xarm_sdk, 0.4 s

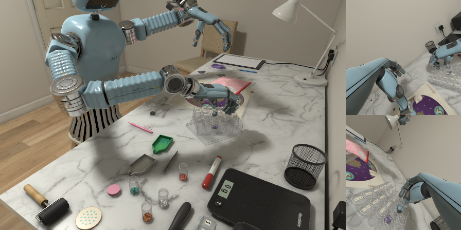R 709 -11 90, 13 14 -98, 63 75 19, 27, tips 16 68 126, 24 111 127, 6 111 127, -11 111 123, -28 114 106. L 580 160 275, 0 0 -100, -100 0 0, 108, tips 16 -23 126, 25 -155 127, 6 -155 127, -11 -156 122, -28 -156 103. Camera 918 -703 483, -44 74 -51, 86 51 1
right.set_servo_cartesian([708.9, -11.0, 90.4, 169.0, 0.3, 140.0])
right.set_gripper_position(209)
right.move_thumb(16.0, 67.6, 126.3)
right.move_index(24.5, 110.8, 127.1)
right.move_middle(6.4, 110.5, 127.1)
right.move_ring(-11.2, 111.1, 122.5)
right.move_little(-27.9, 114.2, 106.3)
left.set_servo_cartesian([580.1, 160.2, 274.8, 180.0, 0.0, -90.0])
left.set_gripper_position(850)
left.move_thumb(16.2, -22.9, 126.4)
left.move_index(24.8, -155.2, 127.3)
left.move_middle(6.5, -155.2, 127.3)
left.move_ring(-11.3, -155.9, 122.4)
left.move_little(-27.9, -155.7, 103.1)

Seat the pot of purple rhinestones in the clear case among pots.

right.set_servo_cartesian([711.1, -8.1, 83.4, 167.9, 0.1, 140.1])
right.set_gripper_position(205)
right.move_thumb(15.9, 66.8, 126.6)
right.move_index(24.9, 111.2, 127.1)
right.move_middle(6.4, 110.4, 127.2)
right.move_ring(-11.1, 111.7, 122.6)
right.move_little(-27.9, 113.2, 106.3)
left.set_servo_cartesian([580.1, 160.1, 274.9, 180.0, 0.0, -90.0])
